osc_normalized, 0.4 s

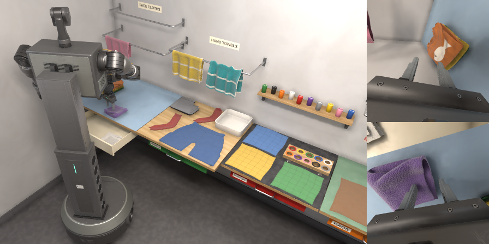R 470 -42 817, 13 5 -99, 49 86 11, 52. L 632 83 1005, 85 -14 -50, -49 13 -86, 45. Base. Camera -1396 -762 2112, 80 6 -60, 9 -100 3

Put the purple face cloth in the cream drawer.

[-0.095, -0.158, 0.165, 0.082, -0.054, -0.006, 0.12, 0.000, 0.000, 0.000, 0.000, 0.000, 0.000, 0.18, 0.000, 0.000, 0.000]
